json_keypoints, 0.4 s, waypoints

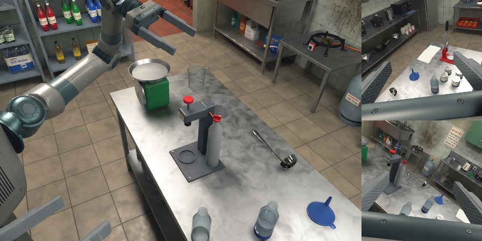R 486 -40 643, 29 93 -22, 94 -24 26, 128. L 503 517 736, 93 -15 -34, -16 -99 0, 125. Camera 746 -238 1112, -23 71 -66, 95 31 0
{"right": {"points": [450.5, -151.9, 668.7, 416.6, -22.7, 623.6, 555.2, -57.7, 662.0]}, "left": {"points": [391.4, 534.9, 777.2, 491.3, 445.5, 735.9, 514.1, 588.7, 735.8]}}

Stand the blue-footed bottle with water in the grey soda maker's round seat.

{"right": {"points": [448.5, -153.2, 669.2, 414.6, -24.0, 624.2, 553.2, -59.0, 662.8]}, "left": {"points": [476.3, 502.8, 720.0, 556.4, 407.6, 655.3, 601.3, 544.4, 672.0]}}
